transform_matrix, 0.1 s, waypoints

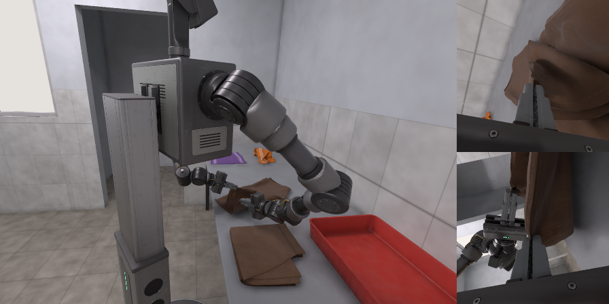R 370 -1 95, -3 97 -22, 1 -22 -98, 2. L 429 130 102, 85 -38 -37, -40 -1 -91, 3. Base. Camera -292 -658 638, 61 73 -30, 77 -63 4
right matrix: 1.000 0.008 -0.027 0.370 0.028 -0.221 0.975 -0.001 0.002 -0.975 -0.221 0.095; gripper: 0.002
left matrix: -0.344 -0.403 0.848 0.429 -0.925 -0.009 -0.379 0.130 0.161 -0.915 -0.370 0.102; gripper: 0.003
base: 0.000 0.000 0.000

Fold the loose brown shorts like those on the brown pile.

right matrix: 0.999 0.015 -0.031 0.369 0.034 -0.452 0.891 -0.031 0.000 -0.892 -0.452 0.074; gripper: 0.001
left matrix: -0.344 -0.404 0.848 0.429 -0.925 -0.009 -0.379 0.129 0.160 -0.915 -0.371 0.102; gripper: 0.002
